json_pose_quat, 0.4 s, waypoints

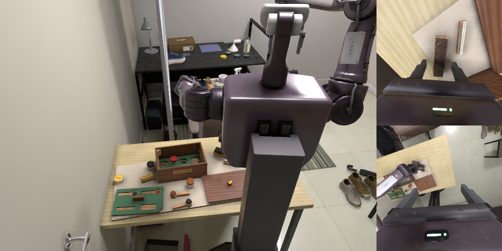R 476 -123 1457, 0 0 -100, 0 -100 0, 110. L 478 104 882, 0 0 -100, -93 36 0, 64. Base. Camera -655 174 1878, 80 10 -60, 10 -99 -3
{"right": {"position": [0.476, -0.123, 1.457], "rotation": [0.001, 1.000, 0.000, -0.001], "gripper": 0.110}, "left": {"position": [0.478, 0.104, 0.882], "rotation": [0.000, 0.567, -0.824, 0.002], "gripper": 0.064}, "base": [0.000, 0.000, 0.000]}

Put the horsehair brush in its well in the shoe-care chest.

{"left": {"position": [0.477, 0.105, 0.838], "rotation": [-0.001, 0.567, -0.824, -0.003], "gripper": 0.047}}
